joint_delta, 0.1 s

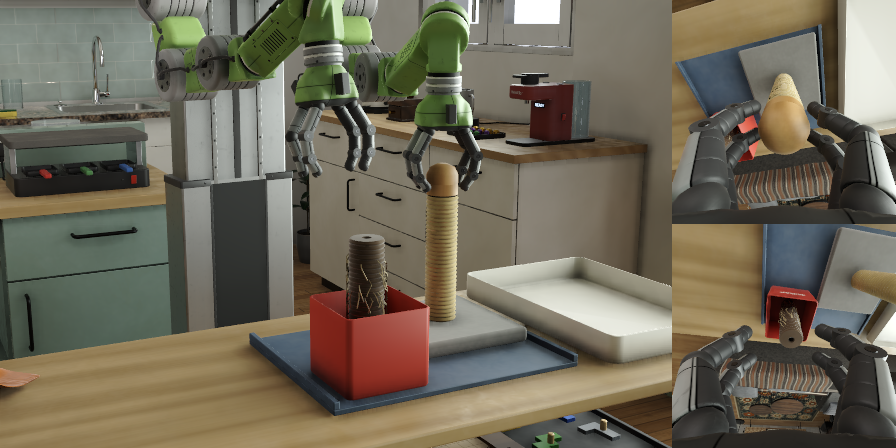R joints -4 21 67 29 127 139 36, 638 -155 337, 15 2 -99, -8 100 0, 69, tips 19 -43 147, 18 43 146, -18 42 146, -18 -43 147. L joints -13 19 57 38 117 151 22, 592 85 282, 0 0 -100, 31 95 0, 51, tips 18 33 147, 18 -34 146, -18 -34 146, -18 33 146. Torso joints 821. Base. Camera 1865 -860 556, -85 49 -22, 50 87 -1

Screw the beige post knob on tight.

R500500499500500499500501t500500500i500501500m500500500r500500500 L500501496503497504772499t500500500i500500500m500500500r500501500 B500500500
